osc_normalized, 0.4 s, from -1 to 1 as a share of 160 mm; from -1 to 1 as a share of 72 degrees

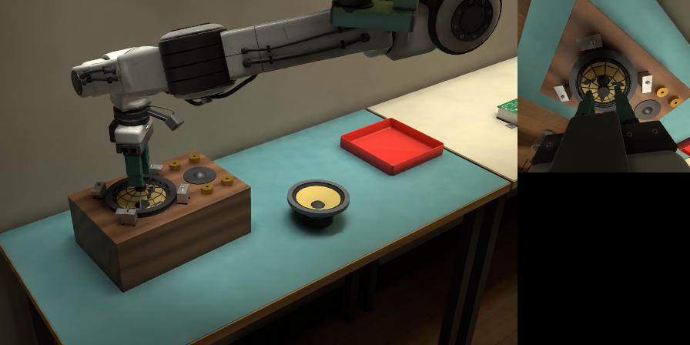R 879 -32 978, 0 0 -100, 18 -98 0, 38. Base. Camera 329 967 1650, 25 -82 -51, -96 -29 0

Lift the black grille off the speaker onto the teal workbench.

[0.004, 0.000, -0.086, 0.000, 0.000, 0.000, 0.78, 0.000, 0.000, 0.000]
